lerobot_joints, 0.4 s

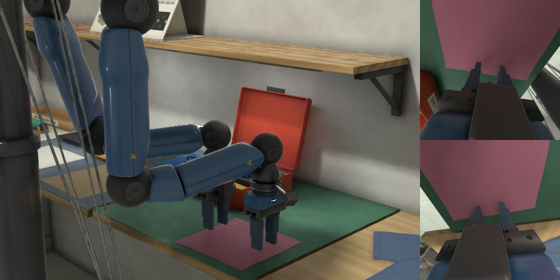R joints 15 -8 113 0 -105 -114, 372 -293 809, 0 0 -100, 99 15 0, 40. L joints -52 14 88 0 -101 -28, 347 -133 811, 0 0 -100, -99 -16 0, 40. Torso joints 688. Base. Camera -530 -1349 1425, 56 79 -26, 82 -58 0
{"right_j1.pos": 15.0, "right_j2.pos": -8.0, "right_j3.pos": 112.7, "right_j4.pos": 0.1, "right_j5.pos": -104.9, "right_j6.pos": -113.7, "right_grip.pos": 43, "left_j1.pos": -52.5, "left_j2.pos": 13.5, "left_j3.pos": 87.9, "left_j4.pos": 0.1, "left_j5.pos": -101.5, "left_j6.pos": -28.1, "left_grip.pos": 43, "t1.pos": 687.8, "forward.pos": 0.0, "left.pos": 0.0, "turn_left.pos": 0.0}

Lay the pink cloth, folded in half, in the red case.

{"right_j1.pos": 15.0, "right_j2.pos": -8.2, "right_j3.pos": 109.3, "right_j4.pos": 0.1, "right_j5.pos": -101.2, "right_j6.pos": -113.7, "right_grip.pos": 43, "left_j1.pos": -52.4, "left_j2.pos": 13.5, "left_j3.pos": 84.3, "left_j4.pos": 0.1, "left_j5.pos": -97.9, "left_j6.pos": -28.2, "left_grip.pos": 43, "t1.pos": 687.7, "forward.pos": 0.2, "left.pos": 0.0, "turn_left.pos": 0.0}
